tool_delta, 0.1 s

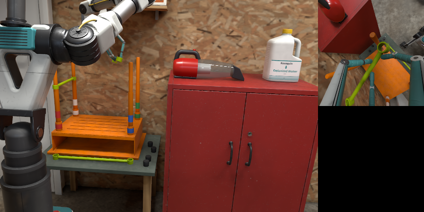R -204 167 1460, 41 91 -2, -88 39 -26, 40, tips 0 -1 195, 32 22 187, -33 23 187. Base. Camera 1154, 1 28 96, 100 -3 0

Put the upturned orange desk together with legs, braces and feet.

R514457497518503519501t500509496i499495500m500495499 B500500500
